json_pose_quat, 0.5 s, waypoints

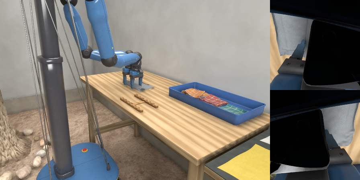R 464 -36 15, 0 0 -100, 100 -1 0, 62. L 465 74 15, 0 1 -100, -100 1 0, 63. Base. Camera -340 -1231 478, 52 79 -32, 84 -55 1
{"right": {"position": [0.464, -0.036, 0.015], "rotation": [0.001, 0.709, 0.705, -0.001], "gripper": 0.062}, "left": {"position": [0.465, 0.074, 0.015], "rotation": [0.004, -0.704, 0.710, 0.003], "gripper": 0.063}, "base": [0.000, 0.000, 0.000]}

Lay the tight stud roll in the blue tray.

{"right": {"position": [0.463, -0.036, 0.016], "gripper": 0.058}, "left": {"rotation": [0.005, -0.704, 0.710, -0.002], "gripper": 0.058}}
